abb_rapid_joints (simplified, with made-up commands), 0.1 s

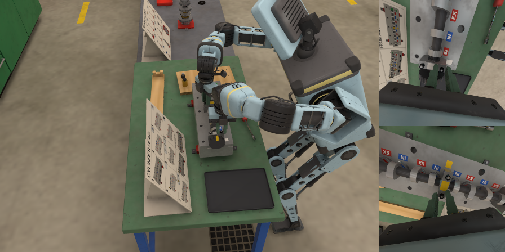R joints 117 22 -83 96 -89 97 -136, 500 -68 171, 0 0 -100, -49 87 0, 18. L joints 151 27 -124 111 -66 66 158, 455 126 170, 0 0 -100, -100 3 0, 18. Torso joints 404. Base. Camera 618 1098 1229, -2 -69 -72, -100 7 -4
T_ROB_R: MoveAbsJ [117.3,22.5,-83.3,95.5,-89.0,96.7,-136.5], v10, fine, tool0;
T_ROB_R: g_MoveTo 18.1;
T_ROB_L: MoveAbsJ [150.9,27.3,-124.1,111.1,-66.1,65.6,157.7], v10, fine, tool0;
T_ROB_L: g_MoveTo 18.0;
Set_torso [404.3];
Set_base [0.0,0.0,0.0];

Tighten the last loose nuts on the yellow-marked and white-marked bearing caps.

T_ROB_R: MoveAbsJ [117.3,22.4,-83.3,95.5,-89.0,96.7,-136.1], v10, fine, tool0;
T_ROB_R: g_MoveTo 1.3;
T_ROB_L: g_MoveTo 2.1;
